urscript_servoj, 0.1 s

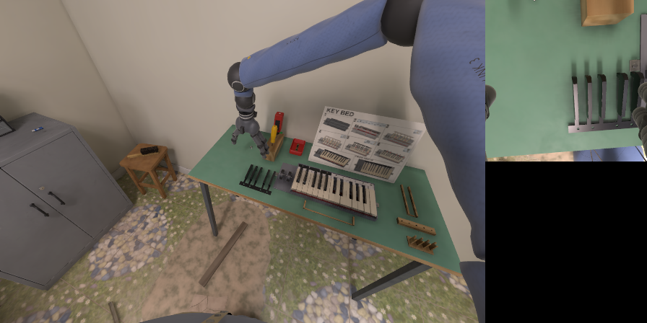R joints 113 1 -123 88 -62 16 -73, 813 111 148, 13 -6 -99, -36 -93 1, 152, tips 0 -89 177, 15 89 178, -15 89 178. Torso joints 685. Base. Camera 131 7 702, 71 14 -69, 19 -98 -1
servoj([1.9652, 0.0210, -2.1443, 1.5347, -1.0770, 0.2794, -1.2815])
rq_move(0)
set_thumb([0.000, -0.089, 0.177])
set_index([0.015, 0.089, 0.178])
set_middle([-0.015, 0.089, 0.178])
set_torso([0.685])
set_base([0.000, 0.000, 0.0000])

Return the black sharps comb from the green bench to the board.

servoj([1.9660, 0.0567, -2.1518, 1.6231, -1.0562, 0.2206, -1.2586])
rq_move(7)
set_thumb([0.000, -0.085, 0.177])
set_index([0.015, 0.085, 0.178])
set_middle([-0.015, 0.085, 0.178])
set_torso([0.687])
set_base([0.000, 0.000, 0.0002])
